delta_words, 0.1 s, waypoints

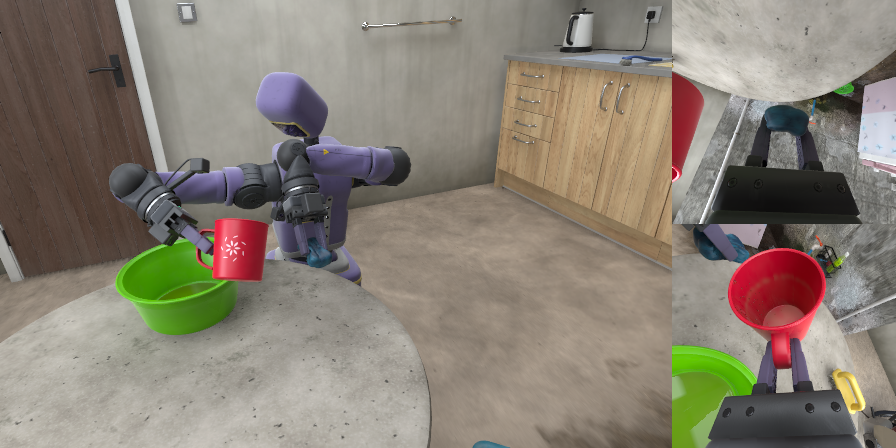R -228 330 618, 75 52 -40, -2 -60 -80, 14. L -60 373 678, 18 77 -61, 85 19 49, 26. Camera 525, -2 44 90, 100 5 0

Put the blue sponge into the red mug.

R right 35 down 15 away 12 tipaway 6 cw 2 close 14 L right 25 up 44 away 11 tipaway 3 ccw 8 tipleft 8 close 2
